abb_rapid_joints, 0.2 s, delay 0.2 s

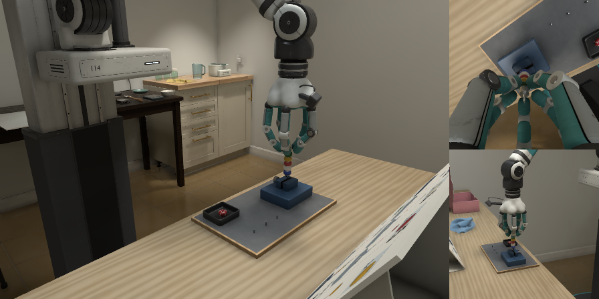R joints -10 47 89 0 44 -168, 646 108 136, 0 0 -100, -100 3 0, 21, tips 0 -19 146, 18 -6 146, 11 15 146, -11 15 147, -18 -6 147. Torso joints 791. Camera 976 -510 368, -60 73 -33, 77 64 -2
MoveAbsJ [-10.4,46.7,89.1,-0.1,44.1,-167.7], vmax, fine, tool0;
g_MoveTo 21.4;
Set_thumb [0.0,-18.8,146.2];
Set_index [18.3,-6.1,146.4];
Set_middle [10.8,15.2,146.3];
Set_ring [-10.9,15.2,146.9];
Set_little [-17.7,-5.8,146.6];
Set_torso [791.0];

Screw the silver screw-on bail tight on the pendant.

MoveAbsJ [-10.5,46.7,89.0,-0.2,44.3,-167.2], vmax, fine, tool0;
g_MoveTo 13.7;
Set_thumb [0.0,-14.8,146.2];
Set_index [14.3,-5.1,146.4];
Set_middle [8.8,11.2,146.3];
Set_ring [-7.9,10.2,145.9];
Set_little [-12.7,-3.8,146.6];
